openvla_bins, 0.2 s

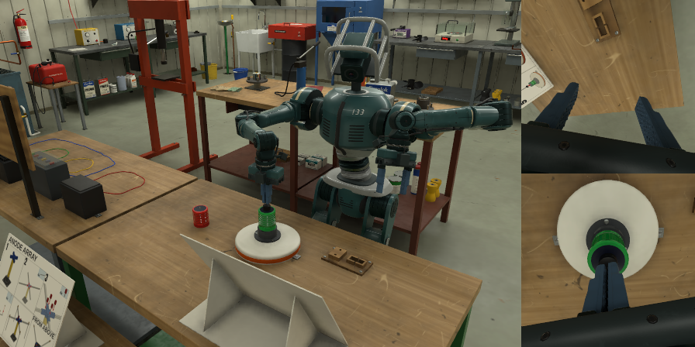R 20 87 1456, 3 91 41, 86 19 -47, 3. L 397 49 1310, -11 99 11, 95 7 30, 72. Base. Camera 1765, -3 -91 -41

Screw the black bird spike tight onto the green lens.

128 128 128 131 204 162 0 128 128 128 128 128 128 168 128 128 128
